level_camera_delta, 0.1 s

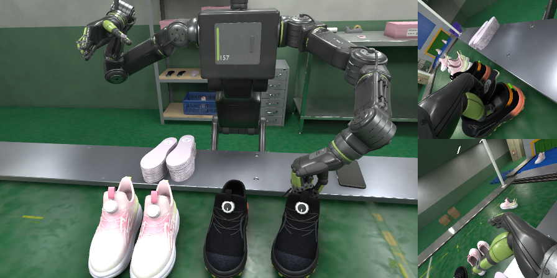R -283 118 797, 46 40 -79, -87 5 -49, 96, tips 15 -12 123, 21 106 124, 4 106 125, -13 107 122, -28 104 102. L 221 448 543, -5 99 -11, 93 1 -38, 6, tips 16 -32 124, 16 -63 126, 7 -45 63, -10 -43 56, -22 -42 51. Camera 513, -1 46 89, 100 3 0

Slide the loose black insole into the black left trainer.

R500501499 L500501498499500501494t500492499i501510497m500500502r500500500l500500501
